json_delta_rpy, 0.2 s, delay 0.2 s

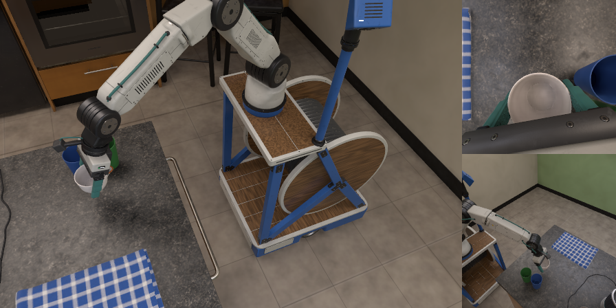R 934 262 93, 36 7 -93, 20 -98 0, 85. Camera 816 959 938, -26 -59 -77, -93 38 3

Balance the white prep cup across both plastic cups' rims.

{"arm": {"position": {"x": -1.9, "y": -39.3, "z": 22.8}, "rotation": {"roll": 0.2, "pitch": -0.1, "yaw": -3.0}, "grip": 0.72}}
